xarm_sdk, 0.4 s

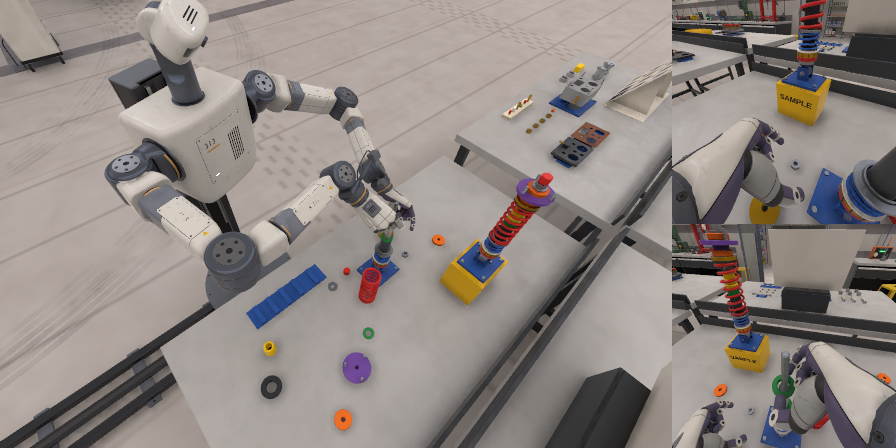R 612 104 294, 24 52 -82, 91 -42 0, 18, tips 17 23 107, 18 69 108, 6 44 67, -10 42 60, -21 41 55. L 619 223 125, 29 -50 -82, -87 -50 0, 48, tips 15 -4 124, 15 -90 126, 6 -44 74, -10 -40 66, -21 -39 59. Base. Camera 721 -455 987, -28 54 -80, 87 49 3
right.set_servo_cartesian([611.8, 104.4, 293.6, 179.8, -35.0, 65.1])
right.set_gripper_position(162)
right.move_thumb(16.7, 23.0, 106.7)
right.move_index(17.7, 68.9, 108.0)
right.move_middle(6.1, 43.8, 67.4)
right.move_ring(-9.8, 41.9, 60.3)
right.move_little(-21.1, 40.6, 54.5)
left.set_servo_cartesian([618.8, 223.5, 124.6, -179.8, -35.1, -60.1])
left.set_gripper_position(428)
left.move_thumb(15.0, -3.6, 124.4)
left.move_index(14.9, -90.0, 125.5)
left.move_middle(6.5, -43.8, 73.8)
left.move_ring(-10.0, -40.3, 65.9)
left.move_little(-21.4, -39.2, 59.2)
base.move(0.0, 0.0, 0.0)

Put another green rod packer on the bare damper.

right.set_servo_cartesian([612.5, 103.3, 251.9, 179.8, -35.0, 65.1])
right.set_gripper_position(133)
right.move_thumb(16.5, 24.9, 105.6)
right.move_index(17.9, 64.6, 106.0)
right.move_middle(6.1, 43.7, 66.6)
right.move_ring(-10.0, 41.6, 59.5)
right.move_little(-20.7, 40.6, 54.6)
left.set_servo_cartesian([618.9, 223.5, 124.6, -179.8, -35.1, -60.1])
left.set_gripper_position(432)
left.move_thumb(15.3, -3.0, 124.4)
left.move_index(15.0, -90.6, 125.5)
left.move_middle(6.5, -43.9, 73.4)
left.move_ring(-10.1, -40.6, 65.6)
left.move_little(-21.2, -39.7, 58.9)
